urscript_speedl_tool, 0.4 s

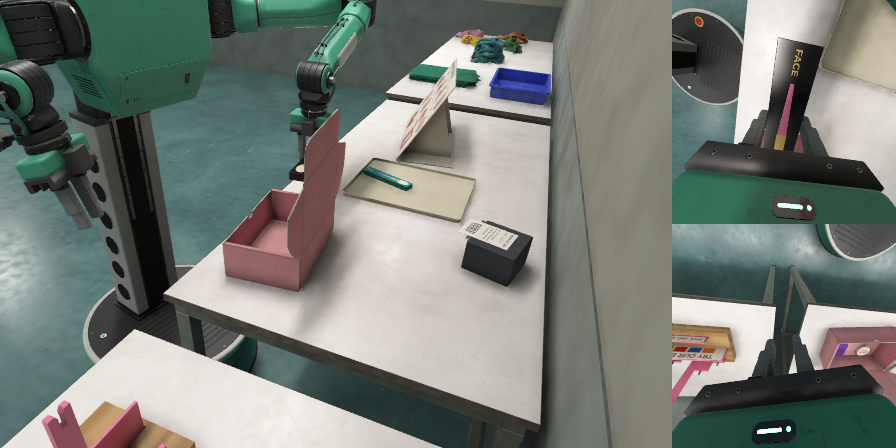R -383 401 647, 26 96 -2, 9 0 100, 26. L -37 489 1120, 0 100 1, 95 0 -31, 47. Base. Camera 1422, 3 52 85, 100 -5 0

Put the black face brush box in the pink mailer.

speedl(in_tool([0.001, -0.001, 0.001, 0.00, 0.00, 0.00]), a=5) # right
rq_move(195) # right
speedl(in_tool([-0.220, -0.025, 0.002, 0.01, -0.01, -0.03]), a=5) # left
rq_move(149) # left
set_base([0.000, 0.000, 0.000])
